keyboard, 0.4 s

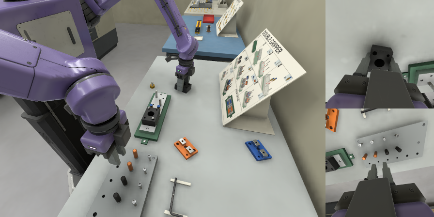R -118 349 202, 0 100 0, -27 0 -96, 19. L 105 451 662, 0 100 0, -58 0 -81, 52. Base. Camera 471, 0 68 73, 100 0 0

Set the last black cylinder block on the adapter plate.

L> a2 r27 s2 e1 x10
